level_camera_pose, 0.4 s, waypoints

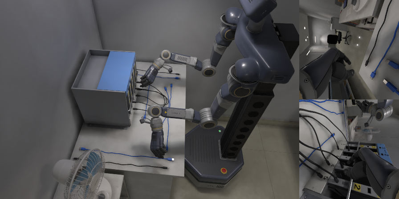R -70 1083 1036, -75 66 1, -6 -5 -100, 9, tips 15 30 124, 15 64 125, 7 44 74, -10 40 66, -21 39 60. L 53 1115 553, 51 82 -27, 44 2 90, 9, tips 15 -29 124, 15 -64 125, 6 -43 74, -10 -40 66, -22 -39 59. Base. Camera 1234, -1 77 64, 100 2 0
R483771509425566501494495400009t500500500i500500500m500500500r500500500l500500500 L513779388551582473544502590009t500500500i500500500m500500500r500500500l500500500 B500500500

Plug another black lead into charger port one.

R481771507425567501495495400008 L516780380557582490514502599010
